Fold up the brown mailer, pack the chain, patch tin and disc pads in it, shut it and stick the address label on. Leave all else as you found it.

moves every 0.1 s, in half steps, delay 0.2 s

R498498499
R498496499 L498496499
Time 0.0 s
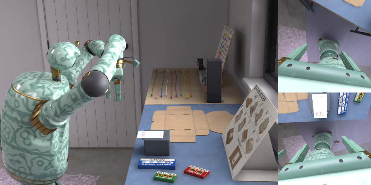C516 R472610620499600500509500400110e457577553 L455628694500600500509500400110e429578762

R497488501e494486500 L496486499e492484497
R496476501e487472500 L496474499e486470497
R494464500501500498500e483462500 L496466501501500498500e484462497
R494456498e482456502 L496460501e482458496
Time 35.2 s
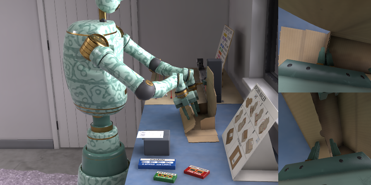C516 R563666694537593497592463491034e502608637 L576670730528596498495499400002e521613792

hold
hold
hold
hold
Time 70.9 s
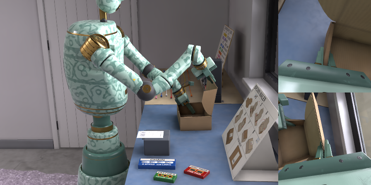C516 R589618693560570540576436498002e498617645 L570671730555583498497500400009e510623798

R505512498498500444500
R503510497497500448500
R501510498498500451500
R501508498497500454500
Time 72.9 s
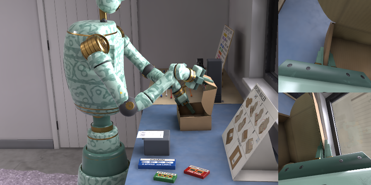C516 R586619692582542539546411499023e483629645 L570671730556583498497499400009e510623798

R460476480501500503500
R450470474501500503500e477502475
R449470476501500504500e479502476
R460478482e484498478
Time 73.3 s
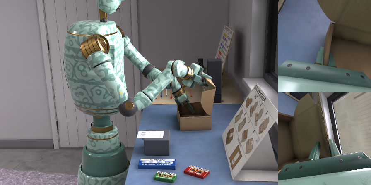C516 R580615689581544539548412498030e479629641 L570671730556583498497499400009e510623798

R477486488e491498484
R491494495e496498492
R498498499e501498498
Re502498501
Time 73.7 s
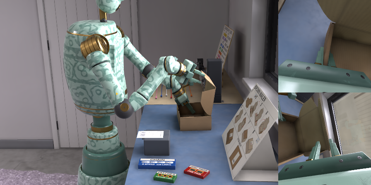C516 R572611686580545539549413498030e477629638 L570671730556583498497499400009e510623798

hold
R500500500501500503500
R493506496506508508500
R487516489514518515503
R478526484523530525500
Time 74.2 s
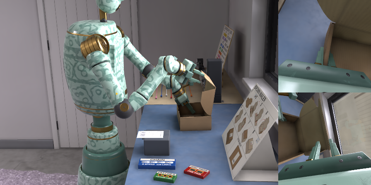C516 R572611686580546539551414497030e477629638 L570671730556583498497499400009e510623798

R471532479529538531500e483522538
R468536476530542536500e485522543
R466536476532544536503e489518543
R466536476532544536500e491516544
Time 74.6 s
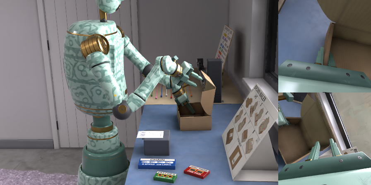C516 R566616682578555529562428469033e473633645 L570671730556583498497499400009e510623798

R466536476531542538500
R465536478531542538500
R467538478532544536503
R471542479530546536500
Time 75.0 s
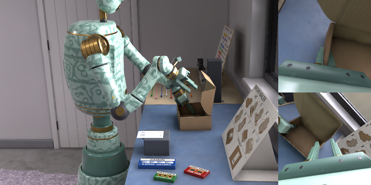C516 R559624676569570520563458435036e471636654 L570671730556583498497499400009e510623798

R478546484528546535500
R492554491521550531500e501502558
R506564500516554527500e500500555
R518572508509556522500e503500541
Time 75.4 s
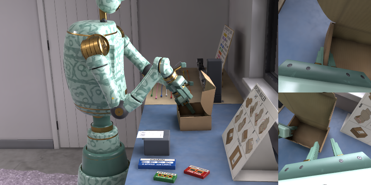C516 R553633672555582516542489410039e471638665 L570671730556583498497500400009e510623798

R528576512504552518500e506498525
R532574511503540510500
R533570507501526498500
R534568501499512489500
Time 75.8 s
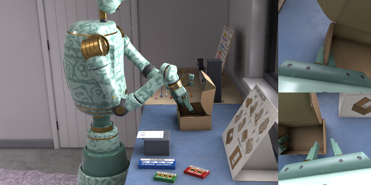C516 R558649674545589501505499400039e471637670 L570671730556583498497499400009e510623798

R534564499501504485497
R532562498499500485500
R530556500499498485500
R523542500500498487500
